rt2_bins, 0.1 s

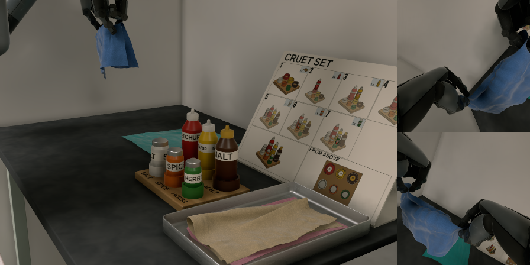R 492 -22 313, 23 2 -97, 89 -41 20, 0, tips 16 41 122, 24 53 123, 6 45 63, -14 43 56. L 583 132 314, 25 2 -97, -83 51 -20, 0, tips 16 -39 122, 24 -54 123, 6 -45 63, -14 -43 56. Base. Camera -365 -905 390, 78 56 -28, 58 -81 1

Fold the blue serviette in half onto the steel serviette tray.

0 128 128 129 128 128 128 255 128 128 128 128 128 128 128 128 128 128 128 128 128 128 129 128 128 128 255 128 128 128 128 128 128 128 128 128 128 128 128 128 128 128
